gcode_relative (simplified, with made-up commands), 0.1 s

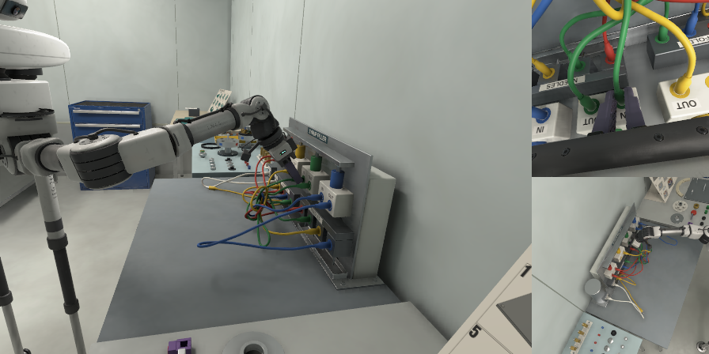R 924 131 972, 55 19 -81, -34 94 -1, 13. Base. Camera 926 -680 1240, -10 94 -32, 99 13 5

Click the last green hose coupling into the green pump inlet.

G91 G1 X1.9 Y1.0 Z-0.2 A0.0 B-0.4 C0.0 S0.1
M100 (base) -0.3 -0.1 0.0
